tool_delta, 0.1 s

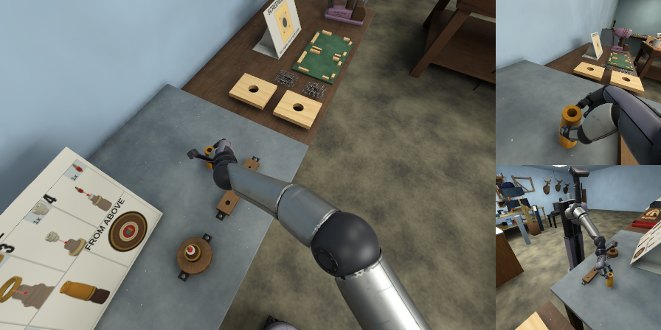R -87 618 396, -57 77 30, 47 0 88, 19, tips 13 17 105, 13 60 106, 5 37 62, -8 34 55. Base. Camera 689, 4 87 50, 100 -4 0

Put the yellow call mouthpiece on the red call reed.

R500500500500500500485t500505499i500495500m500500499r499500499 B500500500
